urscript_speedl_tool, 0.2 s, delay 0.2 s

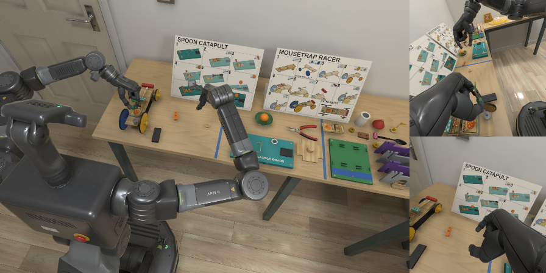R -2 815 712, -40 91 8, 21 0 98, 19, tips 15 23 124, 15 71 126, 6 43 74, -10 41 66, -22 40 59. L -284 844 713, 6 93 -37, -100 4 -8, 2, tips 16 -36 123, 16 -60 124, 7 -45 62, -10 -43 56, -22 -42 51. Base. Camera 1023, 2 83 56, 100 -2 0

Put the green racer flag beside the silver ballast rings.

speedl(in_tool([0.002, 0.001, 0.001, 0.00, 0.00, 0.00]), a=5) # right
rq_move(205) # right
set_thumb([0.000, 0.000, 0.000]) # right
set_index([0.000, 0.000, 0.000]) # right
set_middle([0.000, 0.000, 0.000]) # right
set_ring([0.000, 0.000, 0.000]) # right
set_little([0.000, 0.000, 0.000]) # right
speedl(in_tool([-0.033, 0.020, 0.084, 0.00, 0.00, -0.02]), a=5) # left
rq_move(255) # left
set_thumb([0.000, 0.000, 0.000]) # left
set_index([0.000, 0.000, 0.000]) # left
set_middle([0.000, 0.000, 0.000]) # left
set_ring([0.000, 0.000, 0.000]) # left
set_little([0.000, 0.000, 0.000]) # left
set_base([0.000, 0.000, 0.00])
